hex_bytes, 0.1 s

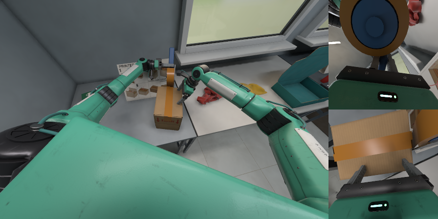R 97 552 476, -43 90 4, 8 0 100, 109. L 56 476 687, 100 0 -6, 4 71 70, 22. Base. Camera 1565, 0 83 55, 100 0 0

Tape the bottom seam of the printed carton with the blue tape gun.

80080080080080080002180C7AE8018087FA87BFEF800800800
